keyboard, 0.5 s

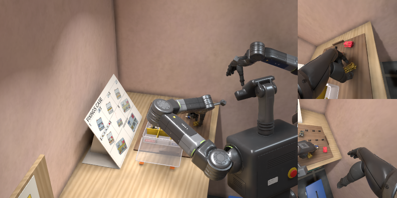R 431 946 1622, 0 100 0, -44 0 90, 96, tips 15 -12 123, 21 106 124, 4 106 125, -13 107 122, -28 104 102. L 253 1187 1583, -1 100 3, 25 3 -97, 21, tips 15 -22 124, 15 -72 125, 6 -43 74, -10 -40 66, -21 -39 60. Camera 1221, -1 55 84, 100 1 0

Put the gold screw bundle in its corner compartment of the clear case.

L> a1 f5 x7 thumb 0 -5 0 index 0 3 0
